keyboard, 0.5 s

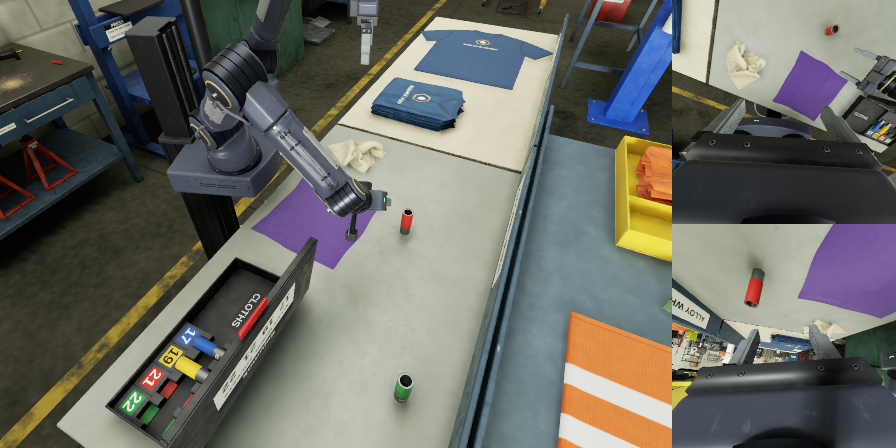R 96 690 733, 36 68 64, -93 21 30, 71. L 75 382 972, 0 100 0, -12 0 -99, 110. Base. Camera 855, -1 73 69, 100 1 0

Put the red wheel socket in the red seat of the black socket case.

R> d77 f43 w12 i11 e7 j8
